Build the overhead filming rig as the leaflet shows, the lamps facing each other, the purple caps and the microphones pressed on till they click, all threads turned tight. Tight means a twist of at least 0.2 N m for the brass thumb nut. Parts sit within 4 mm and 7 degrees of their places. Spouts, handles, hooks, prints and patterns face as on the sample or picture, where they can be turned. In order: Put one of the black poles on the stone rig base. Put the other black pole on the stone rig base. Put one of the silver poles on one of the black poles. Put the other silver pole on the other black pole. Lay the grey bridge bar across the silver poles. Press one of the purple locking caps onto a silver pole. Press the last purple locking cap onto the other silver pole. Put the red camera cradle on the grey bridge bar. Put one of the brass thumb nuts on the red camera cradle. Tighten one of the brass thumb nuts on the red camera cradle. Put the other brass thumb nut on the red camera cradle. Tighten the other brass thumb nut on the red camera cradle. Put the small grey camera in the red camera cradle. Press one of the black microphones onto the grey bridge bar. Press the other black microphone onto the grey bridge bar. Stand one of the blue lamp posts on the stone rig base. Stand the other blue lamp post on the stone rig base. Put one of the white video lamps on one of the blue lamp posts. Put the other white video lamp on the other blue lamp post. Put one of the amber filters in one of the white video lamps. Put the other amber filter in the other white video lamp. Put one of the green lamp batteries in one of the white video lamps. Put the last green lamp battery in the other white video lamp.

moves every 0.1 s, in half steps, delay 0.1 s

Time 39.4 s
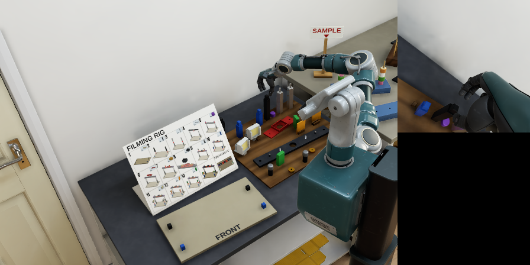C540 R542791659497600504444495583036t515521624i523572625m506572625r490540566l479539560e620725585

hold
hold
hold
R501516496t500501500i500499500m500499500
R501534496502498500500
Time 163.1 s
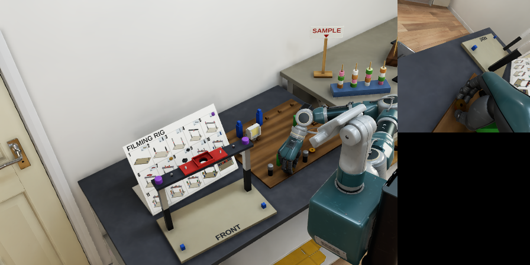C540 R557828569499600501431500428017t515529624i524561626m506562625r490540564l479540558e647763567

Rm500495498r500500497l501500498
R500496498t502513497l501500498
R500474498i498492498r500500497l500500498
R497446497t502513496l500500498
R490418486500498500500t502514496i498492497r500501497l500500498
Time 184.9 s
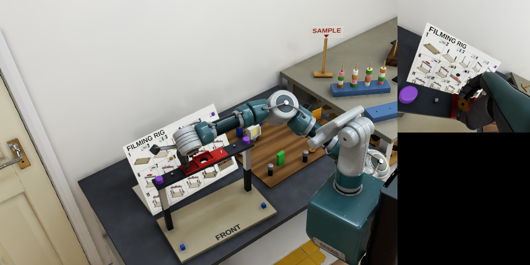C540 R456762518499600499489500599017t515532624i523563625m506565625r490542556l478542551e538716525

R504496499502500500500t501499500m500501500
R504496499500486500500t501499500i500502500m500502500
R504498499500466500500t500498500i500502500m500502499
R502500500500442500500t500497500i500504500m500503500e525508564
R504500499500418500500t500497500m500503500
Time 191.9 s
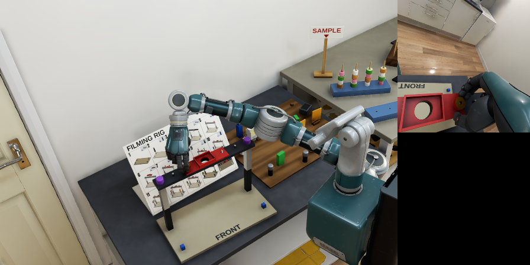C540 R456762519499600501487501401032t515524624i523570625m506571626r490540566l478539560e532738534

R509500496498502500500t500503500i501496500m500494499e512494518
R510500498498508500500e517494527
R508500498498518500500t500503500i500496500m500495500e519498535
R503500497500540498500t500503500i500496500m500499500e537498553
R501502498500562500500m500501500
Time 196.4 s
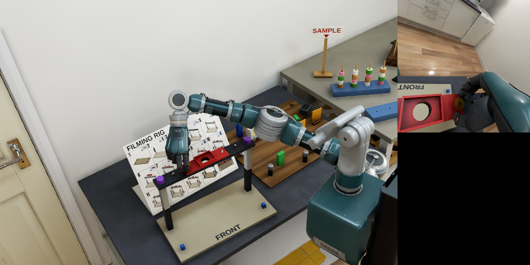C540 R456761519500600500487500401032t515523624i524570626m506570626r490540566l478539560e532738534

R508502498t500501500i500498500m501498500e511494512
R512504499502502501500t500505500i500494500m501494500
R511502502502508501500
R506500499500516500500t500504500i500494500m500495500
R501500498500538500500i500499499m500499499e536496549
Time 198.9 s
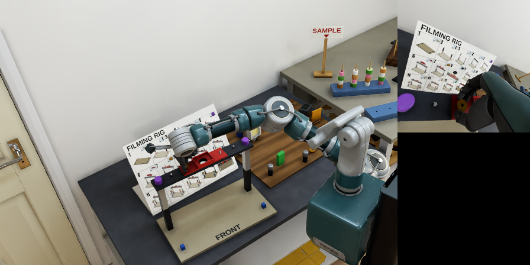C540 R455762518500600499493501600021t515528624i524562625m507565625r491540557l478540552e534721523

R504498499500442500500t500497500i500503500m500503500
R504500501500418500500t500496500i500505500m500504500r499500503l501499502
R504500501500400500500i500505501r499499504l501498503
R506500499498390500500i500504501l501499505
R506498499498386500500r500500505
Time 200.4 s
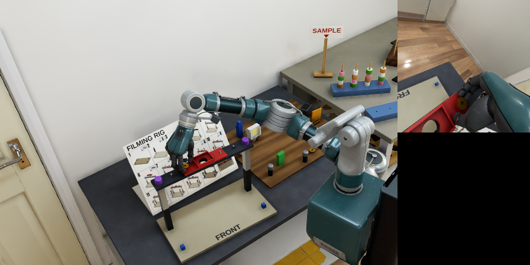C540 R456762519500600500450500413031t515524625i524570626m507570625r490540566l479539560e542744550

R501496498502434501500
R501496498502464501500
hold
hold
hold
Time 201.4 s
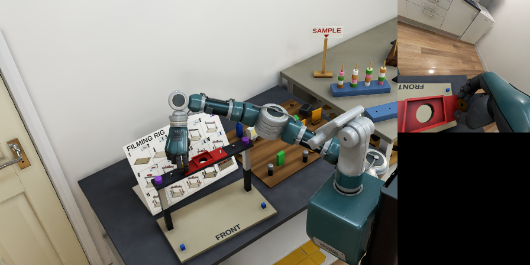C540 R456762519500600501484501401022t515528625i524565626m507566625r490540566l479539560e532737534

R504502499500562500500t501512497i499495499m499495498r500500497l501501498
R504500499500588502500t502517495i499492498m499492497l501500497
R503498497500604502500i499492497m500492497r500500497l501501497
R503498495499610502500t503515495i499491497m500491497r500500497e576452550
R501500496499608502500r500500497l500500498
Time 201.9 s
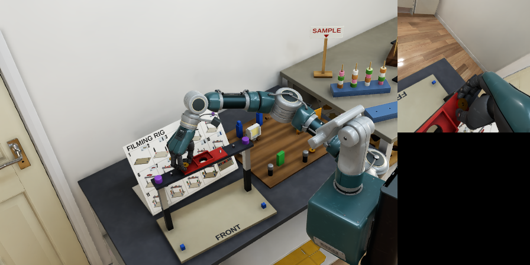C540 R456762519500600501426501432017t514532624i524563625m506565625r490540563l479540556e547735552

R499500496500608502500i499493498r500500497l500500498
R499498496500606502500r500500497l500500498e526410463
R499498494500608502500
R499498496500612502500r500501498l500501498e490414416
R497498497500616500500
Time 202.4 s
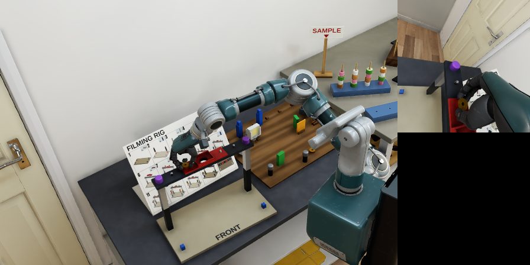C540 R456762518499600500402499518017t514532624i524563625m506565625r490540559l479540553e557715549

R497498497500616500500e450468409
R497498497500616502500i498492498r499501498l500501499e430516430
R497498497500616502500e413556447
R497500497500606500500e413576455
R499500496500588500500t503514496i499493498r500501499l500500499e424574456
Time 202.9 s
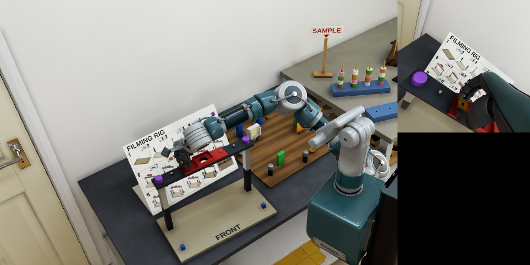C540 R455762518499600500462499592017t514532624i524563625m506565625r490541556l478542552e545711530

R501498498500558500500t501507498i500497499m500496498r500501500e447556467
R503498497500528500500t501500500i500501500m500501500r500500501l500500501
R504498499500502498500t500499500r500499501l500500501
R504498499500486500500t500499500i500502500m500501500
R504498499500466500500t500498500i500502500m500502500
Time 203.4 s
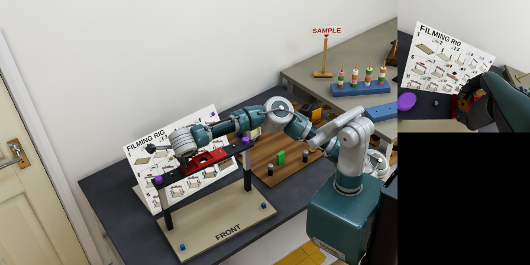C540 R455762518499600501493499600020t514530624i524564625m506567625r490541557l478542552e534721524

R504498499500442500500t500497500i500503500m500503500
R504498499500418498500t500494500i500504500m500504500r500500502l500500501e547494575
R504500499498400499500t501495500i500504500m500502500r500499506l501498505
R504500501498390500500l501499504e560518595
R504500501498386500500r500500503
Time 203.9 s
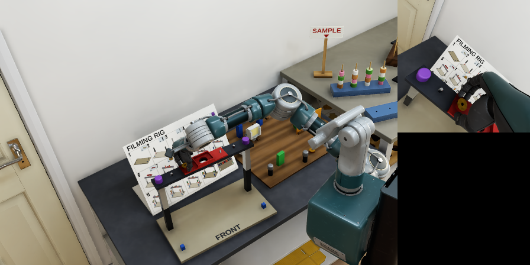C540 R455762518500600500436500577031t514524624i524569625m506571625r490540561l478540555e543720538

R504498499500386500500r500500502l500500502
R503500497500386500500r500500502e530560565
R501500498498386500500
R500500500498388500500r500500502l501500501
R500500500498390500500r500500502l501500501
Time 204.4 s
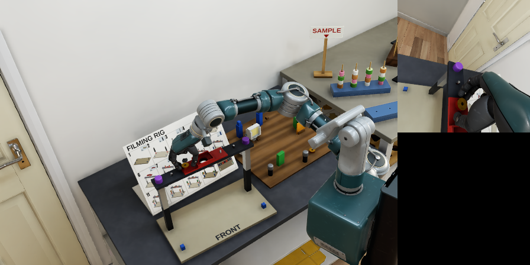C540 R456761518500600500401500489031t515524624i524570625m506571625r490540564l478540558e552732556

R500500498500392500500
R500500498500392500500l500499501e448534461
R499500496500390500500
R501500498500396500500e431488416
R501502496500414500500e435470407
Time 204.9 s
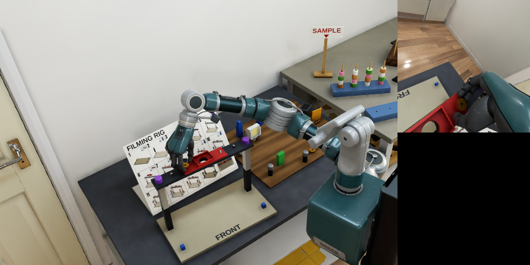C540 R456761519500600500450500413032t515524624i524570625m506571625r490540566l478539559e542743551

R501498498502436500500
R501498498502464501500
hold
R504500501502498500500
hold
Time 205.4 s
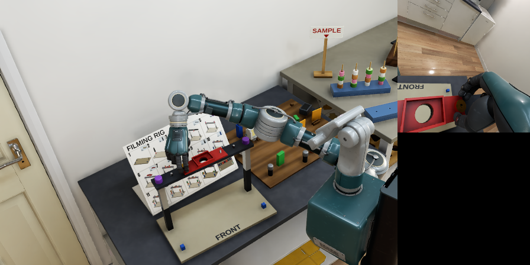C540 R456762519500600500486500401032t515524624i524570625m506571625r490540566l478539559e532738534

hold
R501500498
R502502500t500504500i500495500m500495500e499494494
R500504500e503494495
R500502500500506502500i500495500m500495500e509496510
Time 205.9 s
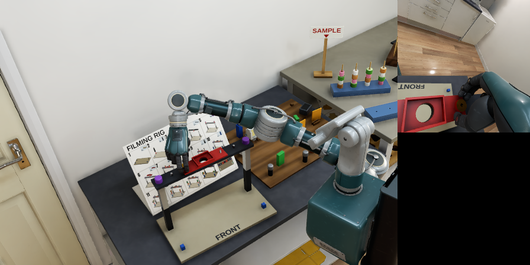C540 R456762519500600501487501401027t515525624i524568625m506568625r490540566l478539559e531738533

R501502498499516502500t500503500i500496500m500496500e518498533
R504502499500540500500t500503501
R504500499500564500500
R504500499500588502500t501502499i499498499m500498499
R503500497500604502500t502509497i499495499m500495498r500500497l501500498
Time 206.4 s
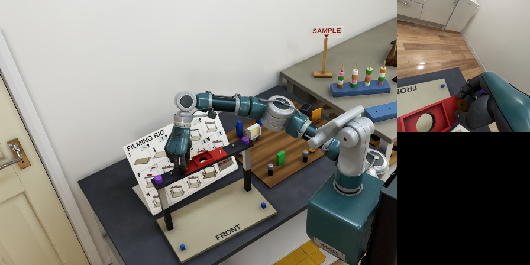C540 R456762519500600501456501410020t514528625i524564626m506564626r490540566l478539559e539736544

R503498495499610502500t502511496i499494498m500494497
R501498496499608502500t501512496i499495498m500493497r500500497l501501497
R501498496500606502500t501513496i499495498m499491496r500500497e545416489
R501498496500606502500t502514496i499494498m499490496r500500497l501500498
R501496494500608502500r500500497l500500498
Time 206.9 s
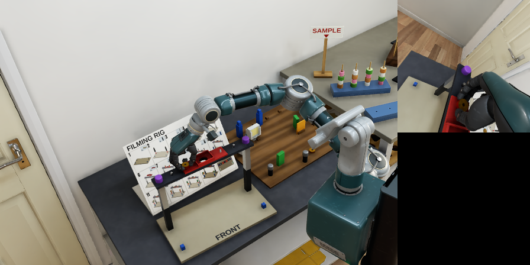C540 R456762519500600500402500481017t515531623i524561624m506564625r490540562l479540556e555724554

R499496494500610502500r500500497l500500498e490416416
R497498497502612500500t501511497i499495499m500490497l500500498
R497496497502614500500t500510497m500491497r500501497l500501498e453464404
R497496497500616502500t500509498i499496499m500492497l500501498e431512428
R497498497500616502500t500511497e415552446
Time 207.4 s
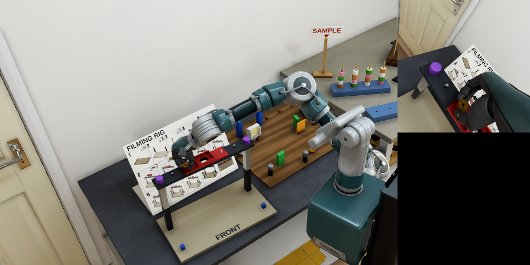C540 R456762518500600500428500569017t515531624i524561625m506564625r490540558l479540553e553706535

R499498496500606502500t501512497i499496499m499491497r500501499l500501499e413572455
R499498496500590500500i500495499l500501499e422576457
R501498496500562500500t501506499i500498500m500495499e445560466
R503498497500530498500t500499500i500500499m501500500r500499500l500499501
R503496497500504498500i500501500m501501500l500499501
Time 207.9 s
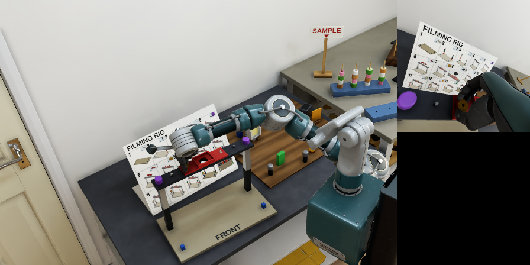C540 R455762518499600500494500600017t514530624i524560625m506564626r490541557l478542551e535720524

R504496499500488500500t500499500i500502500m500502500
R504498499500468500500t500498499i500503500m500502499
R504500499500444500500t500497500i500503500m500503499
R504500499500420500500t500495500i500506500m500504499r500500502l501499502
R504500501500400500500i500506500r500501505l501499504e548522600
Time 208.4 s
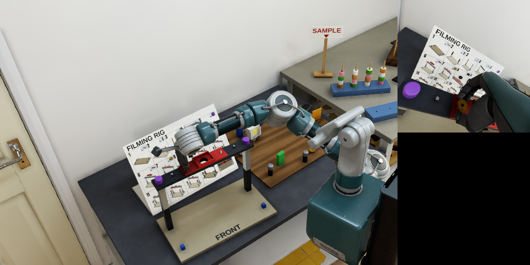C540 R455762518499600500468500595024t514526624i524564625m507568625r490540557l478541552e538719528

R504500501500390500500t501498500r500500505l500499503
R504500501498386500500l500500502
R504500499498386499500r500500502l500500502
R503500497500386498500r500500502e533556562
R501500498500388500500e521552544
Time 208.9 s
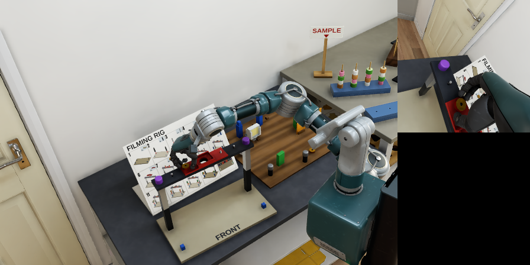C540 R456762518500600500404500529031t515524624i524570625m507570625r491540563l478540556e549728551

R500498500498390500500r500500502l500500502
R500498500498390500500r500500502e481560509
R498502499498390500500
R500500498500390500500l501500501
R500500498500392500500
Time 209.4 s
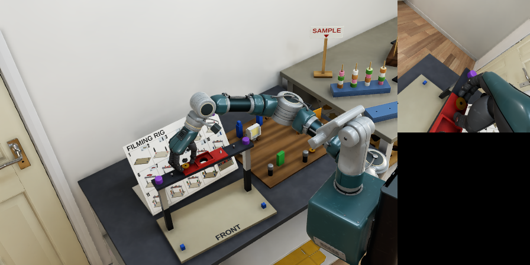C540 R456762519500600500421500439031t515524624i524570625m507570625r491540565l478540559e548741556

R501500496500396500500e431488418
R501502496500412500500e437466408
R501498498500432502500
R502498500500460502500e463476431
hold
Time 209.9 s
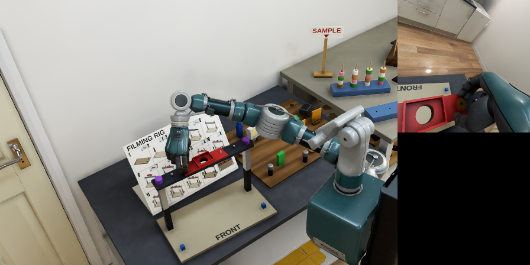C540 R456762519499600499484499401031t515524624i524570625m507570625r491540566l479539559e534740538

R502498501502498500500
R504500499
hold
Rt500504500i500497500m500496500
R504502499
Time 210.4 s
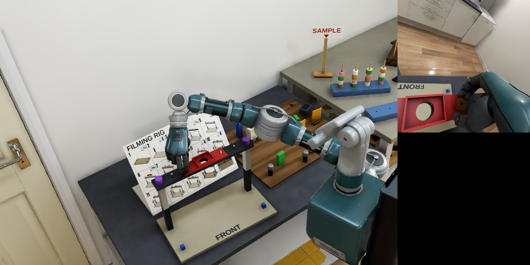C540 R456762519500600500487500401031t515524624i524570625m507570625r491540566l479539559e532738533

R506502499500504500500i500497500m500496500
R504502499500510500500t500503500i500497500m500496500e513496520
R504500499502528500500i500497500m500501500
R503500497500550500500t500503500i500497500
R503500497500576502500t500502500i499500500m500498500
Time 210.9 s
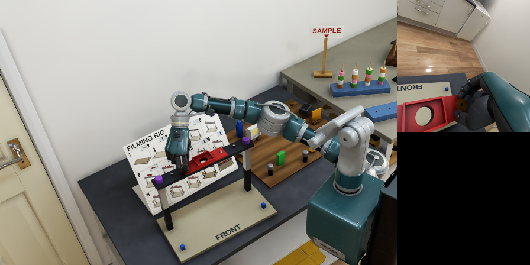C540 R456762519500600501474501403022t515528624i524565625m507566625r491540566l479539559e535737538

R503500497500598502500t501508498i499498499m500494498r499500498l500500498
R503498495500608502500t502514496i499494498m499491497r499500497
R501498496499610502500t502514496l500500497e568442533
R499498496499608502500t501513496i499494499m499490497r500500497
R499498496500606502500r500500497l501501498
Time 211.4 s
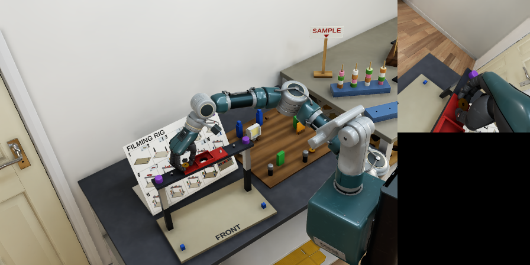C540 R456762519500600500410500455017t515532623i523563624m506565625r490540563l479540557e552730555

R499498494500606502500t501510497i499495499m500491497l501501498e517408449
R499498494500608502500t501512496m500490496r500501497l501501498
R499498496500610502500t501511497m500491497l500500498e482422408
R497498497500612500500t501510497i500496499m500492497r500501497l500500498
R497498497500616500500t500508498i500497499m500493498l500500498e441488415
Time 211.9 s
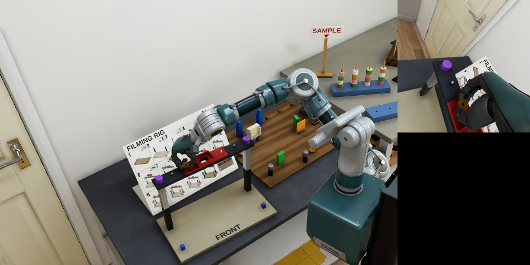C540 R456762518499600500410499544017t515532623i523563625m506565625r490541559l479541553e556709542

R497498497500616502500r500501498e420536439
R497498497500614502500t501510497i499496499m499492497l500501499e411570453
R497498497500598500500t502512496m499491496r500501499l500501499e416578456
R499498496500578500500t502514496i499495499m499490496r500501499e431570461
R503498495500546498500
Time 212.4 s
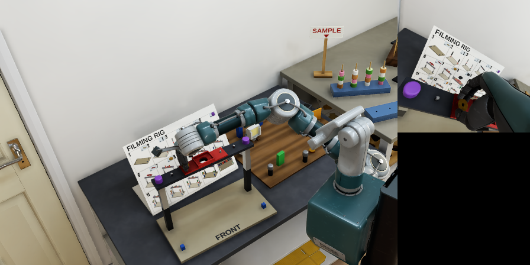C540 R455762518499600501482499598017t515531624i523562625m506565625r490542557l478542551e539716526

R505500497t501512497
Rt501509498i500497499m500492497
hold
Ri500498499
Rt501509498m500493498
Rt501508498m500494498
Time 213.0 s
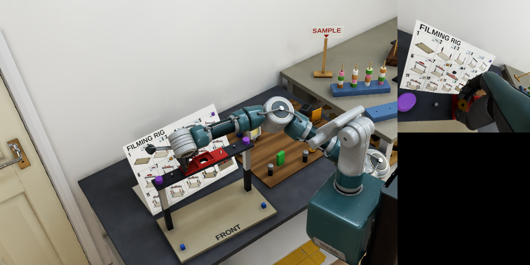C540 R455763518500600500495500600017t515531624i523562625m506564625r490543556l478542551e534721523

R500498500
Ri500498500
Rt500507498
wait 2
Rt500504499i500499500m500497499
R501496498500498502500t500501500i500501500m500500501
R503496497500492502500t500499500m500501500
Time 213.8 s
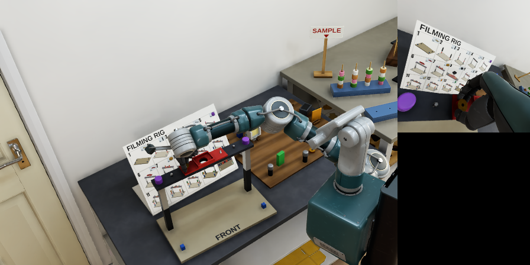C540 R455762518500600500495500600018t515530624i524562625m507565626r490543556l478542551e534721523

R505496497500480502500t500498500i500502500m500502500
R505498497500456500500t500498500i500502500m500502499
R506498499500432500500t500497500i500503500m500503500
R504500501498410500500t500495500i500505500m500504499r500500503l501498502
R504500501498396500500r500499504l501497503e557512593
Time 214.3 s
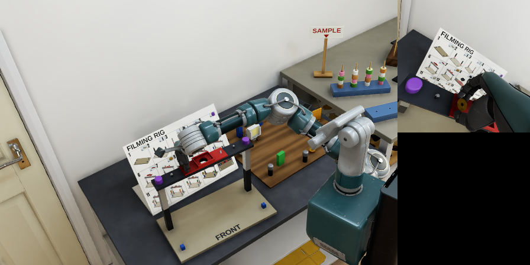C540 R455762517499600501460499592025t515527624i524566625m507568626r490543556l478542551e539719531

R504500501500388500500i500503500r500497504l500498505
R504500499500386500500r500498505
R502500500500386500500i500501500r500499505l500500503e538554573
R500500500500386500500
R500500498498388500500l501500502
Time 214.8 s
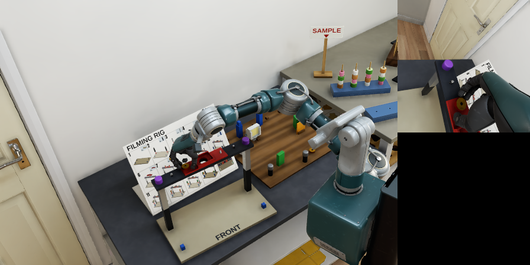C540 R456762518499600500402499519032t515523624i524570625m507571625r490540564l478539557e551726552

R498502499498390499500r500500502
R498500500500392500500l500500502
R500500498500392500500e453546474
R500500498500392500500l500500501
R499500496500394500500e431502426
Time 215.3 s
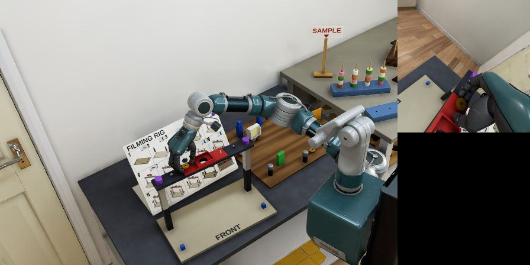C540 R456762519500600500427500432032t515523624i524570625m507571625r490540566l478539559e547742555

R499502496500406500500e436478412
R499500496500422502500e440464403
R501496498500444502500
R501498498502470501500
hold
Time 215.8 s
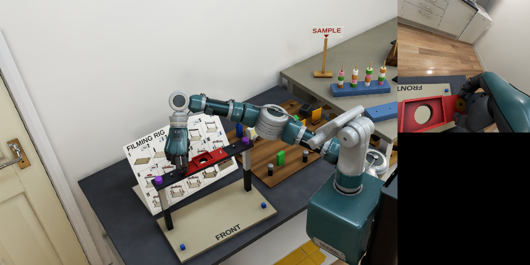C540 R455762518500600499485499401032t515523624i524570625m507571625r490540566l479539559e533738535

R504500501
hold
R504498499500500500500
R501500498
hold
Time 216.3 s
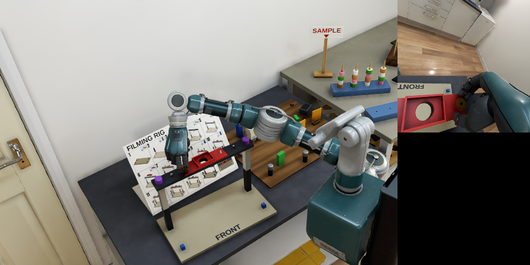C540 R455762519500600500487500401032t515523624i524570625m507571625r490540566l479539559e531738533

hold
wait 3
R505500497
hold
hold
hold
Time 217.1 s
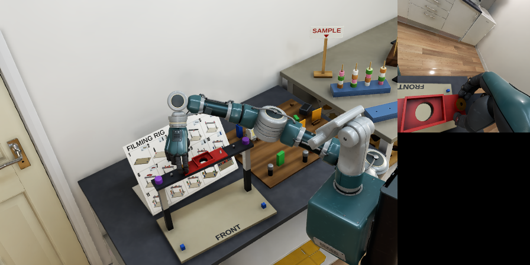C540 R456762519500600500487500401032t515523624i524570625m507571625r490540566l479539559e531738533

Rt500501500i500499500m500499500
R503502497500502500500t500505500i500495500m500495500
R503502497500508500500
R504502499500516500500t500504500i500495500m500495500e520498532
R504500499500538500500t500504500i500496500m500496500
R504500499500562500500t500503499i500498499m500498499r500500499
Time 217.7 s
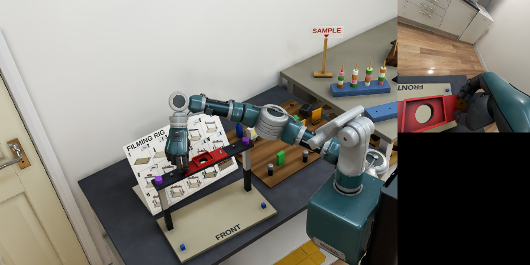C540 R456762518500600500482500402023t515528624i524565625m507566625r490540566l479539559e533738536

R504500499500588502500t501509497i499496498m500496498r500500497l500501498
R504500499500606502500t502515495i499494498m499494497l501500497e584468575
R503498497500612502500i499493498r500500497l501500497
R503498495499608502500t503513496i499492498m499493498r500500497l501501498e563422516
R499498494499606502500m500493498r500500497l501500498e548404485
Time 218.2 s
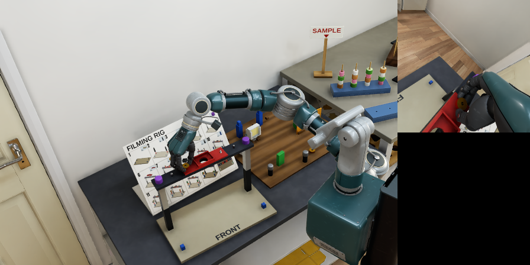C540 R456763519500600501420501440018t514531623i524564625m506564624r490540563l479539557e551732554

R499498496500606502500r500500497l500500498
R499498494500608500500i498492498r500500497l500500498
R499498494500608500500e491416410
R497498497500612502500r500501498l500501498
R497496497502614501500e454472410
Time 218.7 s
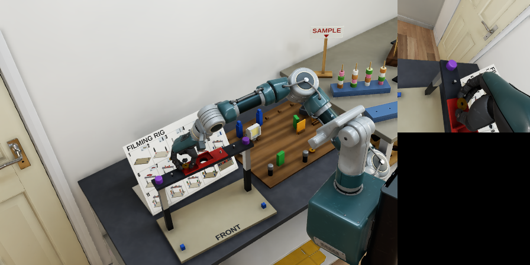C540 R456763518500600499404500527017t514531623i524564625m506563625r491540559l479540554e557709543

R497496497502600501500e441512442
R497498497500572500500t503514496r499501499l500501498e447528469
R500496498500550500500e460528481
R501496496500540500500e465528484
R501498496502538500500t503509498i499494498m500497498r500501499e465530484
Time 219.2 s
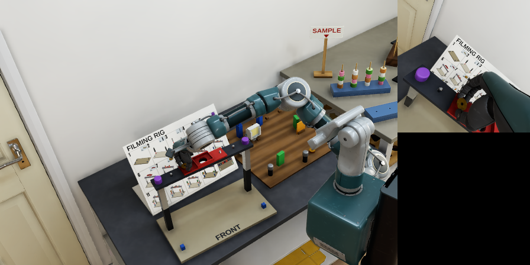C540 R455763518498600500447499585018t514531623i523564625m506563625r490541557l478541551e547708529

R501498496500538500500e465530484
R501498498500544500500r500501499e458538481
R500498498500556500500i499495499m500496499r500501499e450552473
R500498498500552498500i499494499e454550472
Rt503512497i499493498m500495498
